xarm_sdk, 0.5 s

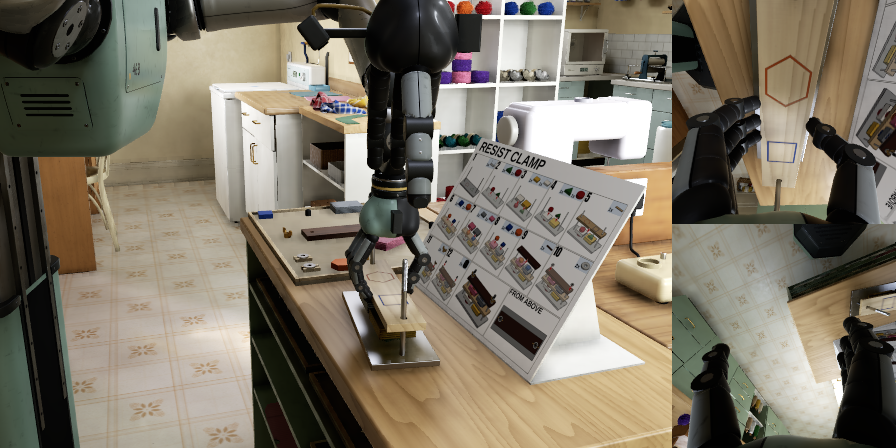R 455 -372 342, 0 0 -100, 0 100 0, 126, tips 0 -75 145, 23 74 147, 0 74 147, -23 74 147. L 480 16 76, -2 0 -100, 99 12 -2, 51, tips 0 35 144, 23 -34 146, 0 -34 146, -23 -34 146. Base. Camera 379 -945 461, 2 96 -28, 100 -2 0
right.set_servo_cartesian([455.3, -371.7, 342.4, -180.0, -0.1, 180.0])
right.set_gripper_position(850)
right.move_thumb(0.0, -75.3, 145.1)
right.move_index(23.0, 73.7, 146.7)
right.move_middle(0.0, 73.7, 146.7)
right.move_ring(-23.0, 73.7, 146.7)
left.set_servo_cartesian([480.2, 16.3, 75.9, -178.8, -0.2, 96.9])
left.set_gripper_position(341)
left.move_thumb(0.0, 34.6, 144.5)
left.move_index(23.0, -33.8, 146.4)
left.move_middle(0.0, -33.7, 146.4)
left.move_ring(-23.0, -33.6, 146.3)
base.move(0.0, 0.0, 0.0)

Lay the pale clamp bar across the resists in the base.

right.set_servo_cartesian([455.3, -371.6, 342.5, -179.9, -0.2, 180.0])
right.move_index(23.0, 73.6, 146.8)
right.move_middle(0.0, 73.6, 146.8)
right.move_ring(-23.0, 73.6, 146.8)
left.set_servo_cartesian([480.3, 16.3, 72.1, -178.9, -0.2, 96.9])
left.set_gripper_position(371)
left.move_thumb(0.0, 37.7, 144.8)
left.move_index(23.0, -36.1, 146.6)
left.move_middle(0.0, -36.0, 146.6)
left.move_ring(-23.0, -35.9, 146.4)
base.move(-0.1, 0.0, 0.0)
